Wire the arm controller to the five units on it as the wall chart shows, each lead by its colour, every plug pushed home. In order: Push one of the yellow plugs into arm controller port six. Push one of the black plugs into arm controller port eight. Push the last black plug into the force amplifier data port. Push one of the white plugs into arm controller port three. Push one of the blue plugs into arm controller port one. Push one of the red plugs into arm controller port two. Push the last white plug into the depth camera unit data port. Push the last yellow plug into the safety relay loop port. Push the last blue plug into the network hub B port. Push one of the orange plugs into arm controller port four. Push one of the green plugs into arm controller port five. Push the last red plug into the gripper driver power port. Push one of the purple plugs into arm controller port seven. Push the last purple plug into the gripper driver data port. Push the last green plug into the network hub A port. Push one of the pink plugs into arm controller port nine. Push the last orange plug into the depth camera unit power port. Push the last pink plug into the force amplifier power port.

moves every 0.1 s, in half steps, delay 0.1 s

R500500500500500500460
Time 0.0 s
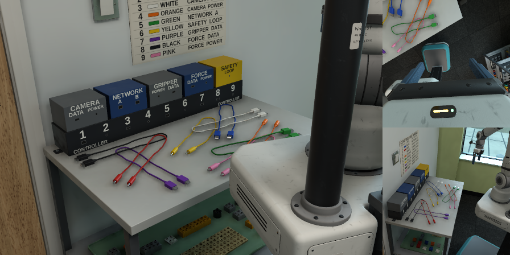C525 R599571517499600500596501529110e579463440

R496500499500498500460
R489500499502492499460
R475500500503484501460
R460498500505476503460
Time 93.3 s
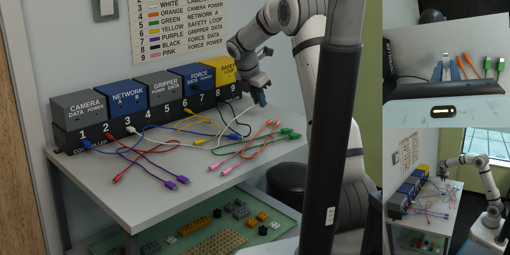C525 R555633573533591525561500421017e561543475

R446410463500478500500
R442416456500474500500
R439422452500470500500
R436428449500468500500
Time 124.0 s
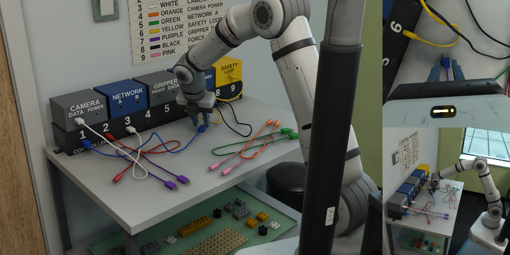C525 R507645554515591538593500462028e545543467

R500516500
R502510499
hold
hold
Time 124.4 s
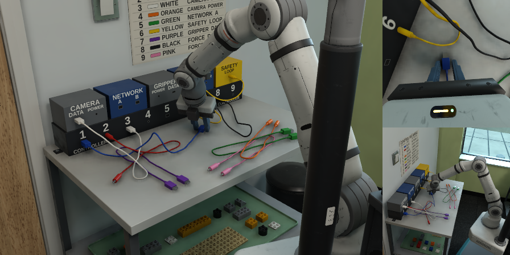C525 R508649554515591539593500462028e545543468

R500500500500500500472
hold
hold
hold
hold
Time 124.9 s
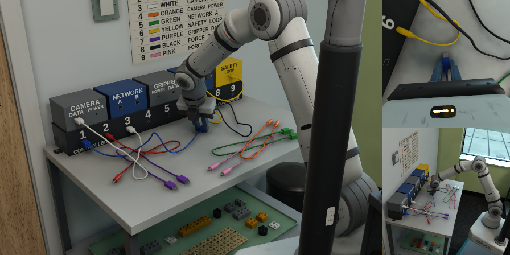C525 R508648554515591539593500462017e545543468

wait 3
R500488500
R499476496500498500500
R494464487501490502500
R486460475500480500500
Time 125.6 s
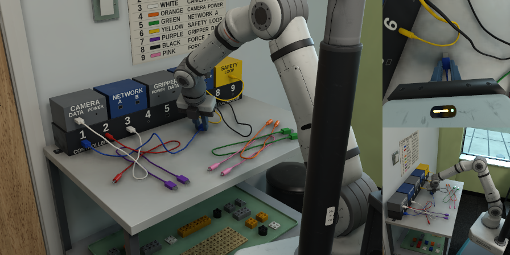C525 R507646554515591539593500463017e545543467

R477458467500470500500
R468458464500464500500
R462460468500462500500
R457462472500462500500
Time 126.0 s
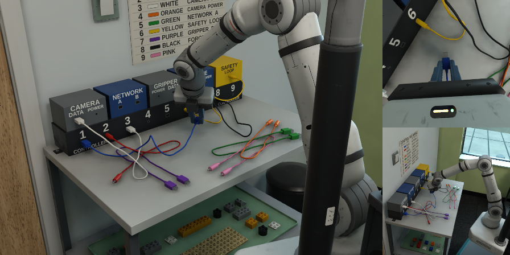C525 R502637547506591542599501485017e550537457

R453466477500460500500
R450468480500460500500
R445470486500460500500
R443472491501462502500
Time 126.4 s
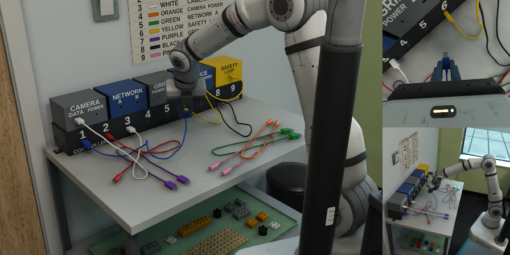C525 R492630542494591542599500514017e551536454

R439474494501462502500
R434476498502462499500
R432480505502460499500
R432484509501462502500
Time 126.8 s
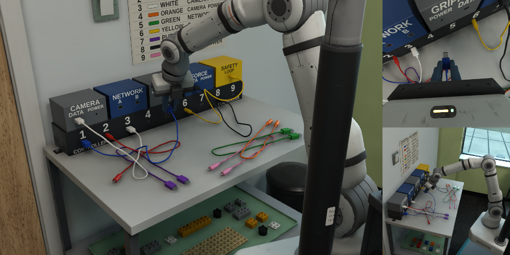C525 R479624541482590539591500541017e548537455

R435490512501466502500
R441496512500472500500
R458504513500482500500
R476508510501490502500
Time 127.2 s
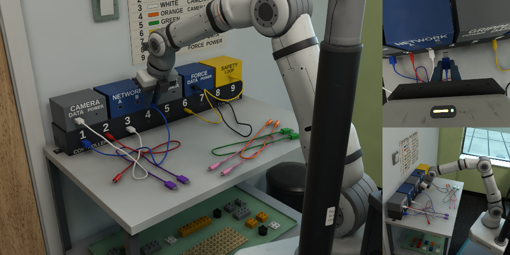C525 R467623543474590535581500559017e544540459

R491506505
hold
hold
R500498500
R497498503
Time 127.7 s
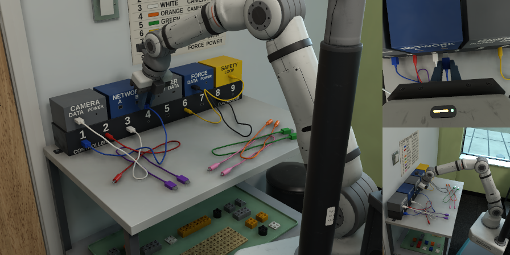C525 R464624545472590534578501562017e542541461

R494500506499500498500
R492500509
R492500509
R492500509
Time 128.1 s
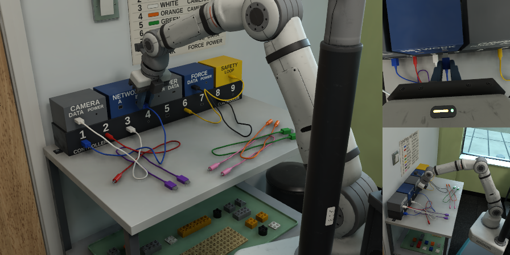C525 R462624546473590534578500562017e540543462

R492500509
R493498511
R493498511
R491498511
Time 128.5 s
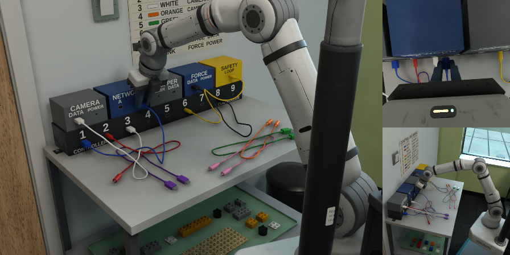C525 R461624548473590533578500562017e539544464

R491498511
R490498514
R488498514
R491498511
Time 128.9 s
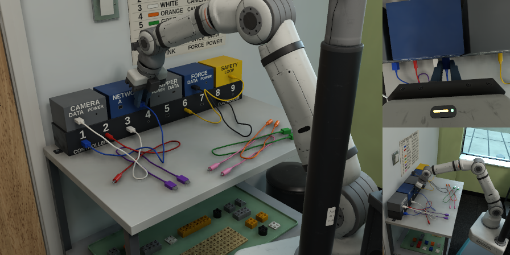C525 R460624549473591533578500562017e538545465

hold
hold
R495500506503500501500
R498500501500500500514
R500500500500500500511
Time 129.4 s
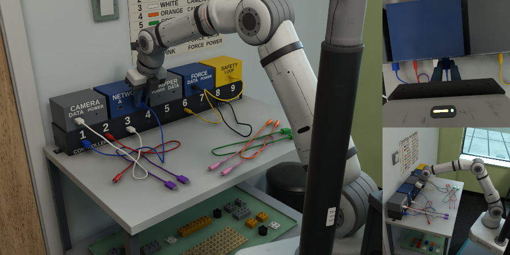C525 R460624549474591532578500563017e538545465

hold
hold
R500496500
R501488497
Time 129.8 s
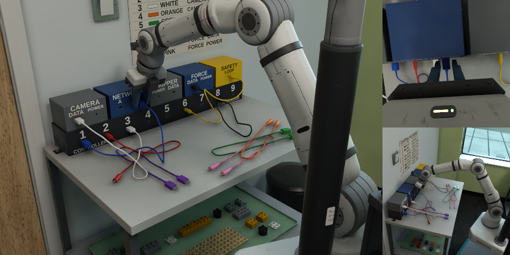C525 R460624549474591532578500563028e538545465

R505478496
R520476498500506500500
R538480501500512500483
R565488507500522500500
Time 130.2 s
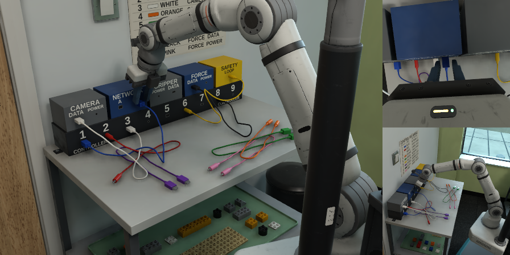C525 R462621549474591533579500562028e539544464

R589494509500532500500
R605500515500536500500
R607504514500538500500
R608508516500540500500
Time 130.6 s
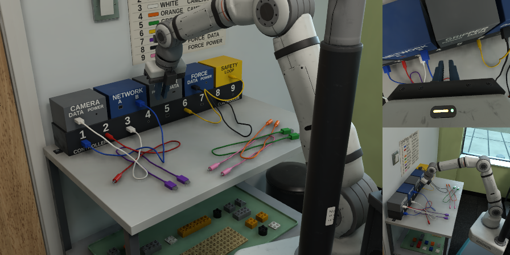C525 R481619551482591538591501542011e549538459

R608510516500540500500
R610514515500538500500
R610514515499538498500
R608516516499540498500
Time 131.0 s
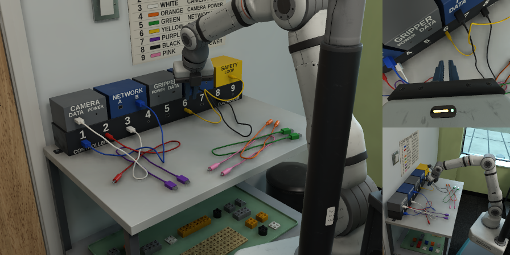C525 R501621554491591541598501518011e555536457

R607516519500540500500
R609520518500538500500
R608520516499538498500
R608522516501540497500
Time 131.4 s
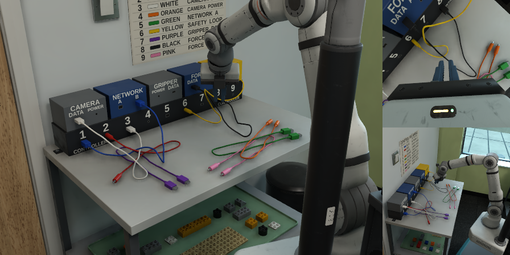C525 R524625558503591541599501490011e560535456

R608526516501540497500
R606530517500538500500
R602534516500538500500
R588536514499532498500
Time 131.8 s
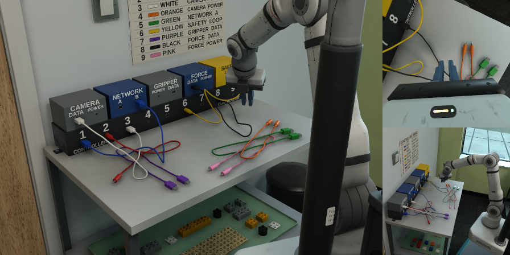C525 R546630561515591539593501462011e564535459

R569536512499524498500
R542530508500514500500
R521524502502508499500
hold
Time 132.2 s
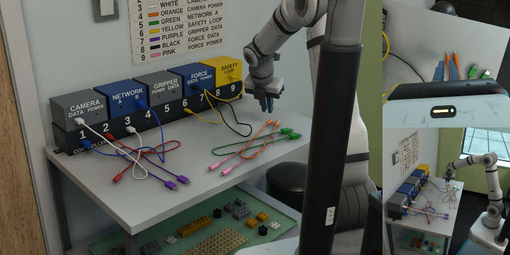C525 R562638564522591535584501446011e567537465

R500504500
R498498501500500500500
R500500500
R500500500
R499502498
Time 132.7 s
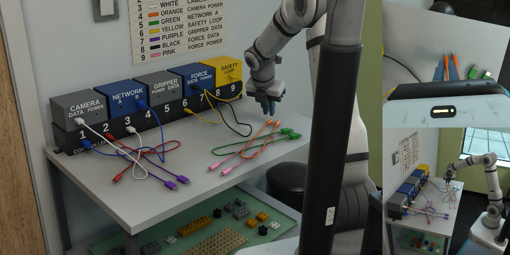C525 R562639563523591535583501445011e566537465

R496506495
R494508494
R493508492
R495508491
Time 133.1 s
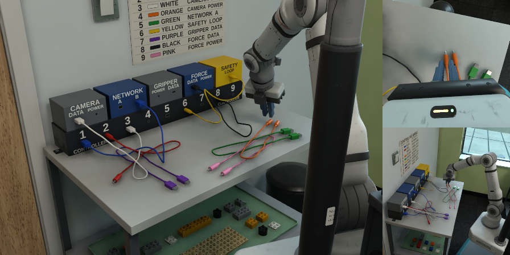C525 R561641563523591535583501445011e566537465

R495506491
R496506493
R494506494
R496508493
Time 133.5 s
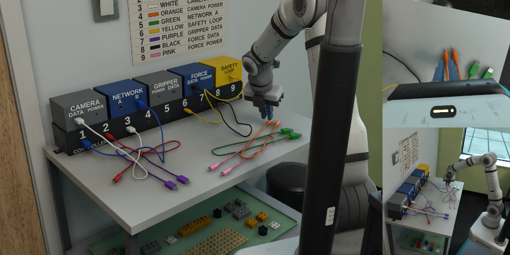C525 R560642561523591535583501445011e566537464

R497510497
R499512498
R500512500
R499512498
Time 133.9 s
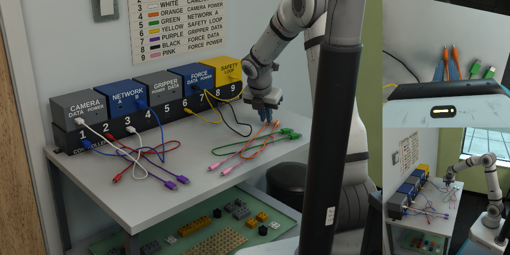C525 R560644560523591535583500445011e565537465

R500512500
R500512500
R500510500
R500510500
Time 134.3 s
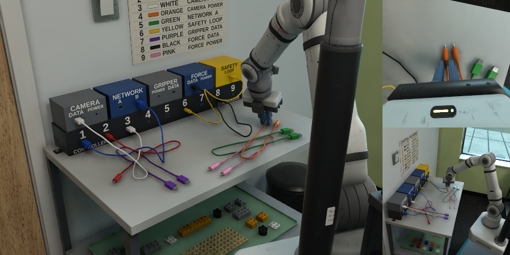C525 R560647560523591535583500445011e565538466

R500508500500500500515
hold
hold
hold
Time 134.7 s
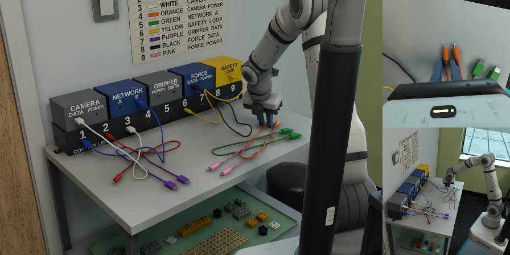C525 R560648560523591535583500445026e565538467

hold
R503500503
R504500507
R505500509
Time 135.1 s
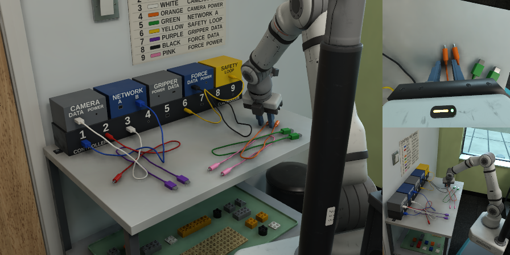C525 R560648560523591535583500445026e565539467

R507500510
R507500510
R507500510
R507500508
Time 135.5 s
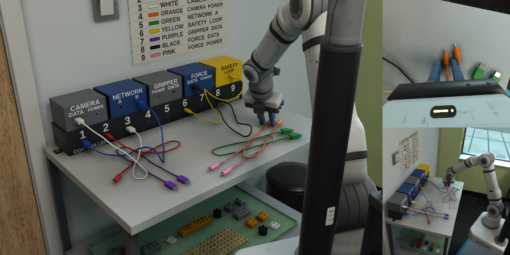C525 R561648563523591535583500445026e565539469

R507500510
R506500511
R505500509
R504500505
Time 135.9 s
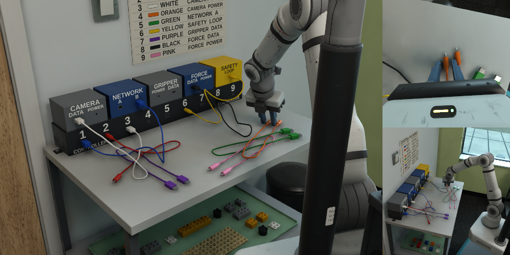C525 R563648565523591535583500445026e566540470

hold
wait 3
R499500498500500500474
hold
hold
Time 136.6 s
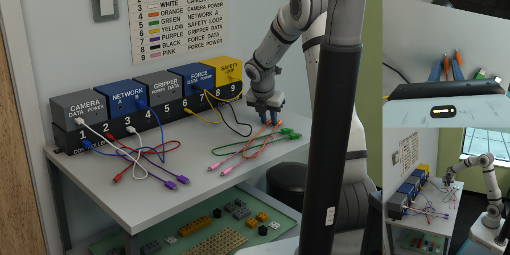C525 R563648565523591535583500445018e566540470

R500500500
hold
hold
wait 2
R500488500
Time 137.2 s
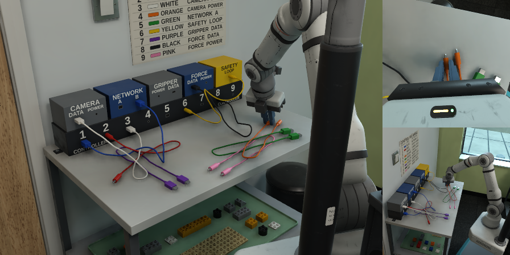C525 R563648565523591535583500445011e566540470

R496470501
R479446500500496500500
R458430501500492500500
R437422501500484500500
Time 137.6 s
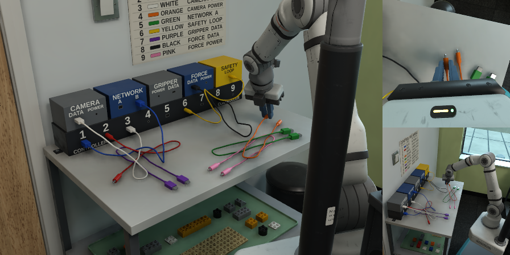C525 R560641565522591535584500446011e566539468

R426424498500476500500
R418430494500470500500
R419436490500464500500
R422444487500462500500
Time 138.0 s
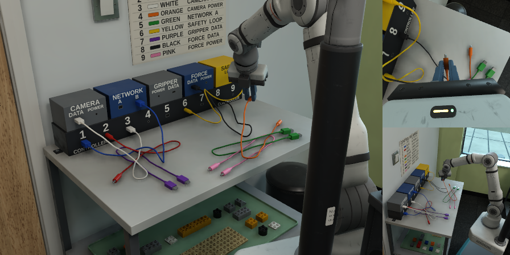C525 R544625564516591539593500462011e564536461

R426454484500462500500
R426464484500462500500
R427472483500462500500
R427480481501462502500
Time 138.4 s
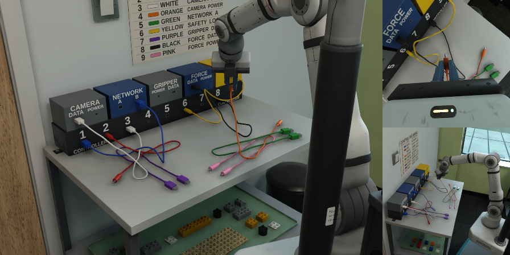C525 R527616561503591542600500493011e562534455

R426484479501460502500
R426492479500460500500
R426498479500462500500
R421506477501462502500
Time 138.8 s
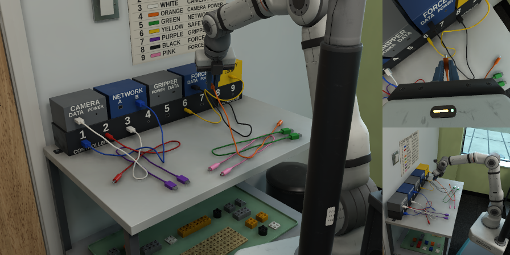C525 R513614557493590542598500518011e561534453

R421512475501462502500
R418524472500462500500
R413534471500462500500
R409546472501464502500
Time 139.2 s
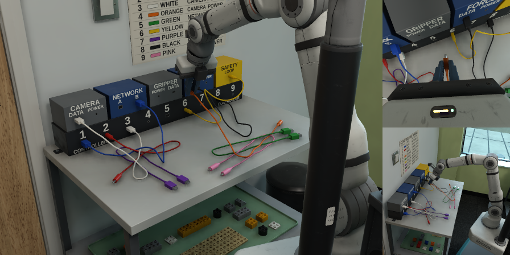C525 R494618551480590538588500547011e555535455

R411556478501470502500
R417568489500478500500
R427576500500486500500
R444572509499492503500
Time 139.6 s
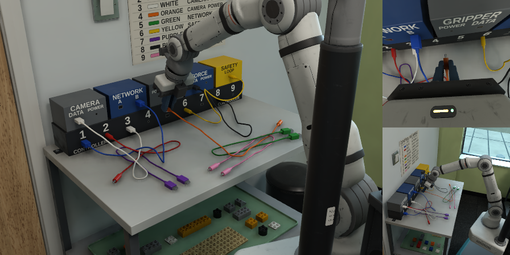C525 R476632548474590534579500561011e546540462

R461562515
R475542514
R484526509
R495510504
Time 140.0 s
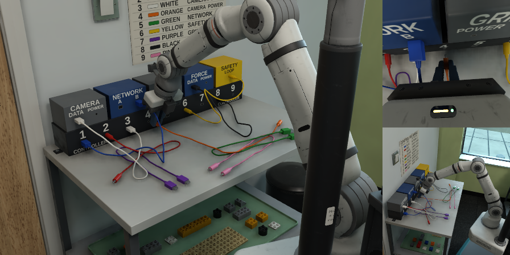C525 R470642551473590533578501562011e540545468

hold
hold
hold
R498500501
R495500504502500499500
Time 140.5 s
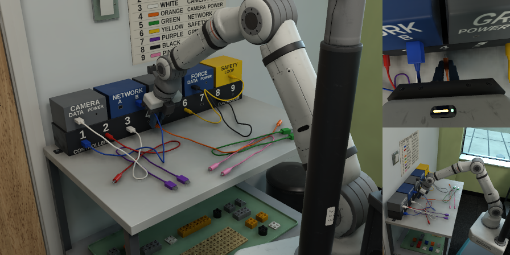C525 R470642551472590534578501562011e540545468

R494500506
R494500508
R494500508
R494500508
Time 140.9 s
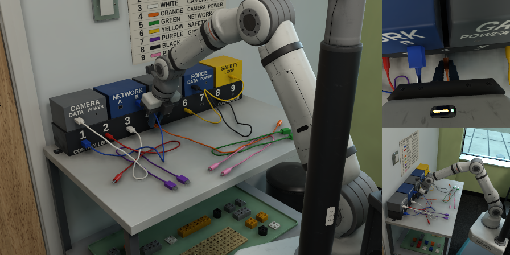C525 R469643552473590534578500562011e539546469

R494498508
R494498508
R493498511
R493498511
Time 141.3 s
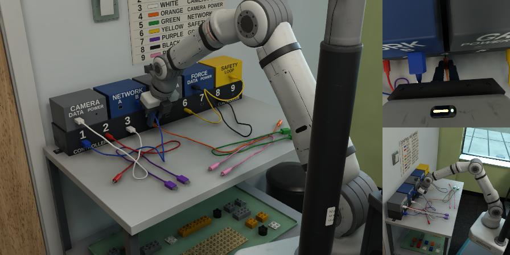C525 R468643553473590534578500562011e538547470

R491500511
R490500514
R490500514
hold
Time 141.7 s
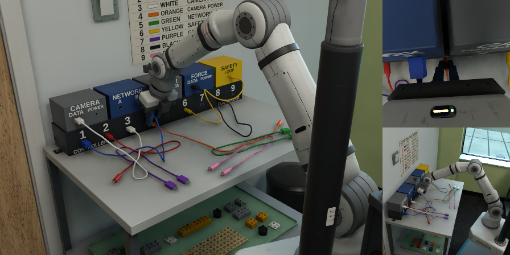C525 R467643555473590533578500562011e537548471

hold
R497500503
R500500500500500500514
R500500500500500500511
hold
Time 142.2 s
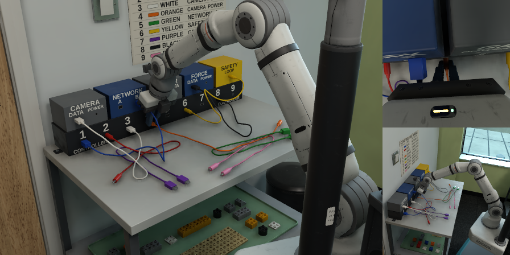C525 R467643555473590533578500562011e537548471

hold
R502498499
R503486497
R505474494500502500506
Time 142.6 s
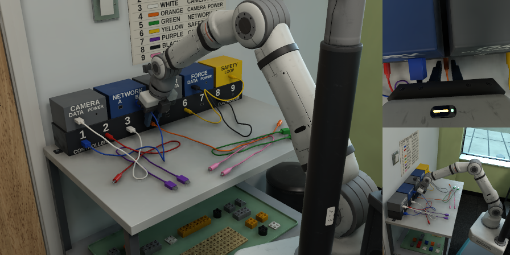C525 R467643555473590533578500562022e537548471

R517458493500506500500
R532450490500512500500
R555448489500522500500
R569456486499532498500
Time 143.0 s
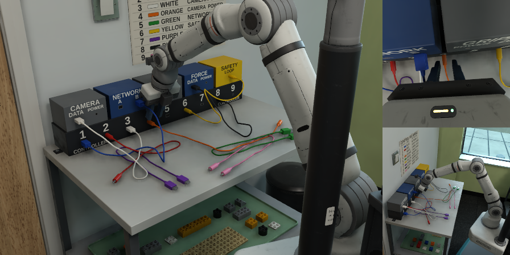C525 R472633553475590535582500557028e543543465

R579468490499538498500
R579476492500538500500
R579484492500538500500
R577488492499538498500
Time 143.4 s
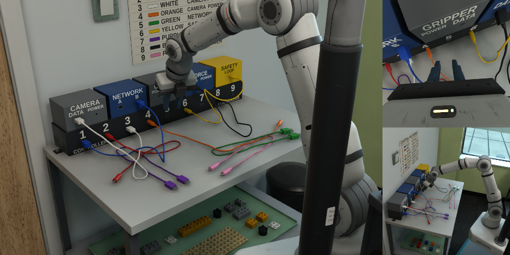C525 R486627551484590540593500537028e549539460

R578492494499538498500
R578494494500538500500
R576496495500538500500
R576498495499538498500
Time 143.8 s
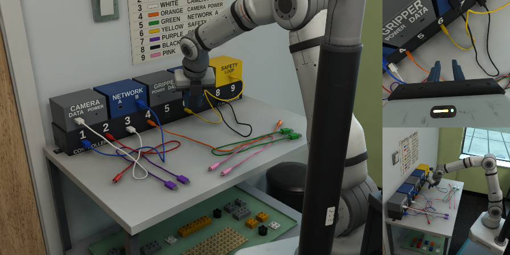C525 R504625549497590542600500507028e556535454

R576502495499538498500
R576502495500538500500
R576504495500538500500
R574504495500538500500
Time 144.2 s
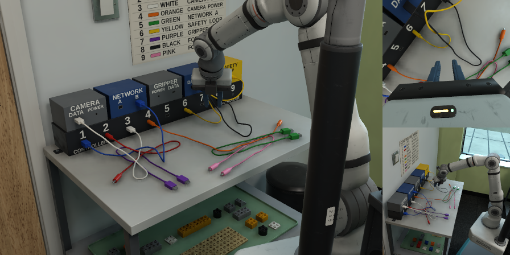C525 R520626548508591541598500480028e560533451

R574506495500538500500
R575506497499538498500
R575508497497538499500
R576510495500538500500
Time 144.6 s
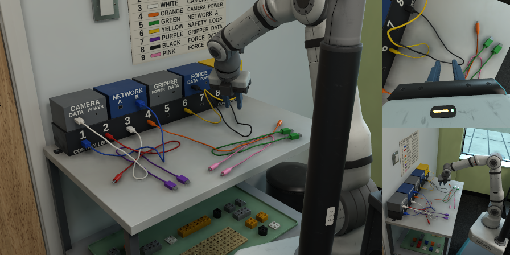C525 R533627548518591538590500457028e562533451

R576512495500538500500
R574512495500538500500
R575516497499538498500
R575516497499538498500
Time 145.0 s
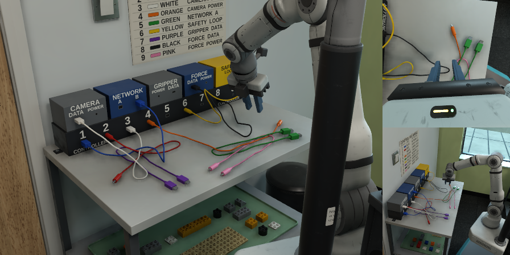C525 R549629547527591531575500434028e565533452

R574520495500538500500
R570524497500536500500
R562528497500532500500
R550528499500526500500
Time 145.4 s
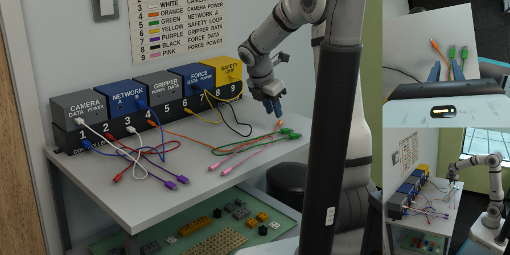C525 R565634546535591522554500416028e567534455

R533526498500516500500
R516520499499508498500
R506512500
hold
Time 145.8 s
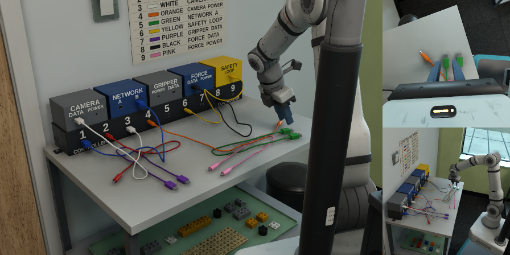C525 R572639546538591517542499409028e568535459

hold
hold
R498510501
R496520499501502502500
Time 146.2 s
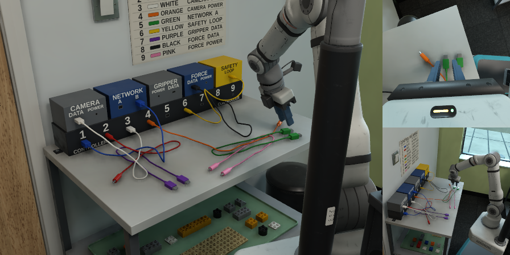C525 R572640546538591517542499409028e568535460

R496530499
R496530501502502499500
R498528501
R498522501
